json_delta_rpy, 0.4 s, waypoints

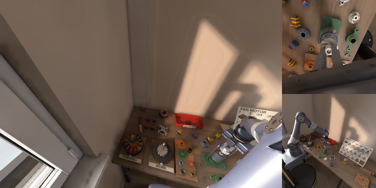R 424 -225 177, 0 0 -100, -83 -56 0, 15. Base. Camera 24 179 764, 77 24 -59, 30 -95 0

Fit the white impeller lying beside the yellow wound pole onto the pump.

{"arm": {"position": {"x": 0.1, "y": -0.5, "z": -8.5}, "grip": 0.00}, "base": {"forward": 0.1, "left": 0.1, "turn_left": 0.0}}
